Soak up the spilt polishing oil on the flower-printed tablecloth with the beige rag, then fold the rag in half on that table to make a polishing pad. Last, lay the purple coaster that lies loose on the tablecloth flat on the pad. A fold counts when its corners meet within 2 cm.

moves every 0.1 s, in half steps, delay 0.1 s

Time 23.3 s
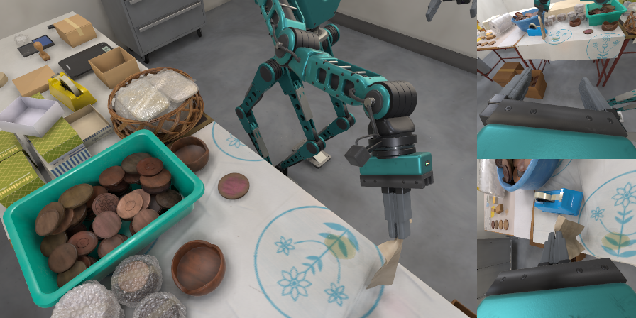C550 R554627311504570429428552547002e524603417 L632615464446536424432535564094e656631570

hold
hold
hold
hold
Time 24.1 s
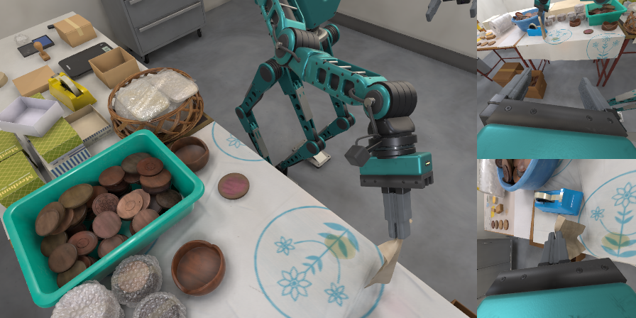C550 R554627311504570429428552547002e524603417 L632615464446536424432535564094e656631570

hold
hold
hold
hold
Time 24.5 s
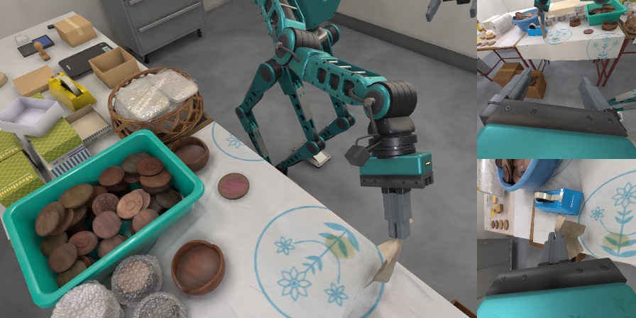C550 R554627311504570429428552547002e524603417 L632615464446536424432535564094e656631570

R490512506502500504500
R478526516506500510500
R462544526512500516500
R452556532514500520500
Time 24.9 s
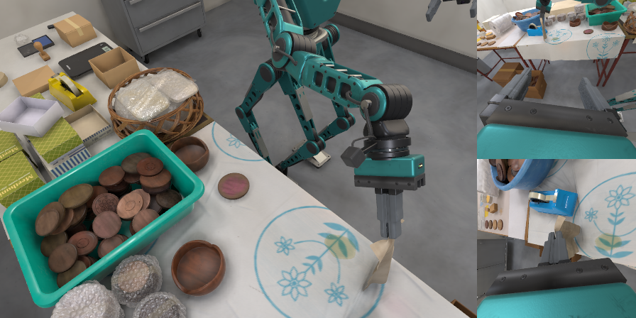C550 R549633314499573432425544549002e520607418 L632615464446536424432535564094e656631570

R448566534512500520500
R450568534510500516500
R452572532510500514500
R452570530510500512500
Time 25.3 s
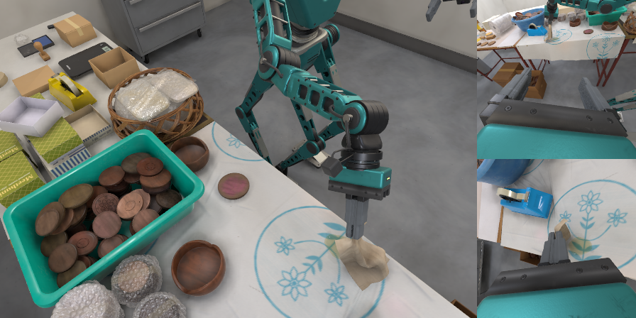C550 R538648322489578438420530552002e512617421 L632615464446536424432535564094e656631570

R452570532508500512500
R452566530508500512500
R460558526508500510500
R466544522506500508500e482522516
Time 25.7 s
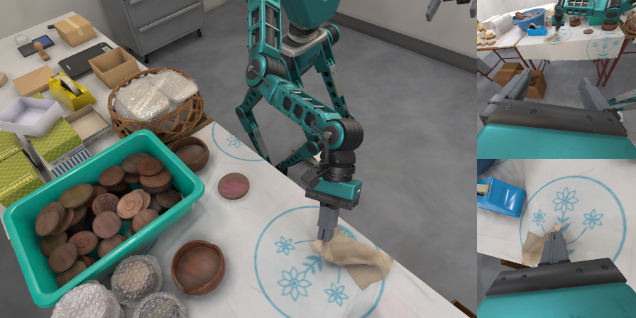C550 R528662328482580443418520554002e504624425 L632615464446536424432535564094e656631570

R472532520504500508500
R476526516504500506500
R480518512504500504500
R484510510
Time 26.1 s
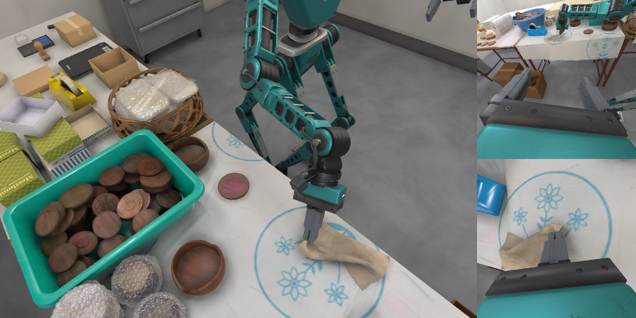C550 R522668332479581445417515554002e501627427 L632615464446536424432535564094e656631570

R490504506502500502500
hold
hold
hold
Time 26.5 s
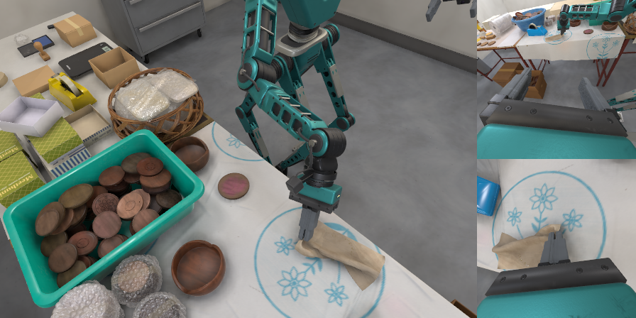C550 R521669332478581446417514554002e500627428 L632616464446536424432535564094e656631570

R496500504
R490500508
R488500508
R488500506
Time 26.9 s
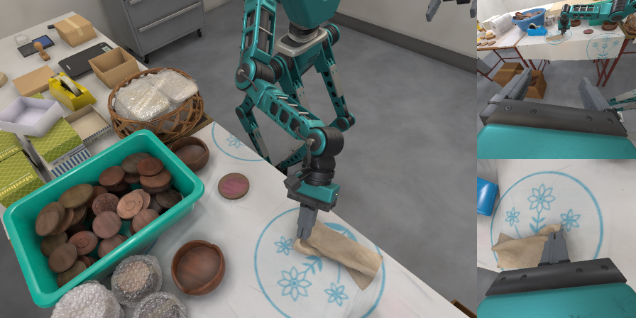C550 R519669334478581446417514554002e497628429 L632615464446536424432535564094e656631570

R488500506
R488500508
R490500508
R488502508
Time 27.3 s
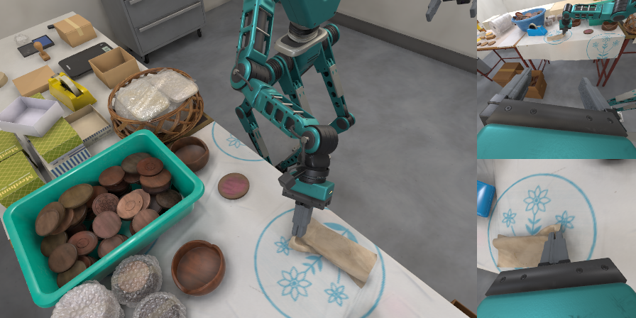C550 R517669335478581446417514554002e494628430 L632615464446536424432535564094e656631570

R488500506
R488500508
R488500508
R488500508
